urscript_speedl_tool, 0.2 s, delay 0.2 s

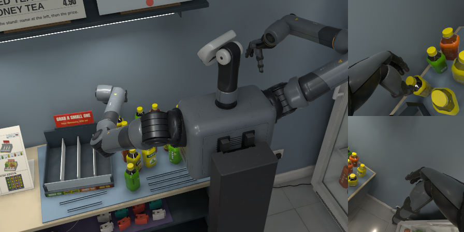R 315 979 1448, 0 100 0, -28 0 96, 96, tips 17 -13 122, 29 106 123, 6 107 125, -18 107 121. L -319 1299 1523, -1 100 0, -4 0 -100, 40, tips 17 -19 123, 26 -75 125, 6 -75 125, -13 -40 66. Camera 1476, -2 66 75, 100 3 0

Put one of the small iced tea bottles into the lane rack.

speedl(in_tool([0.000, 0.000, 0.000, 0.00, 0.00, 0.00]), a=5) # right
rq_move(0) # right
set_thumb([0.000, 0.000, 0.000]) # right
set_index([0.000, 0.000, 0.000]) # right
set_middle([0.000, 0.000, 0.000]) # right
set_ring([0.000, 0.000, 0.000]) # right
speedl(in_tool([-0.003, 0.000, 0.070, -0.03, 0.04, 0.00]), a=5) # left
rq_move(198) # left
set_thumb([0.000, -0.046, 0.000]) # left
set_index([-0.005, 0.047, 0.000]) # left
set_middle([0.000, 0.044, 0.000]) # left
set_ring([0.000, 0.000, 0.000]) # left
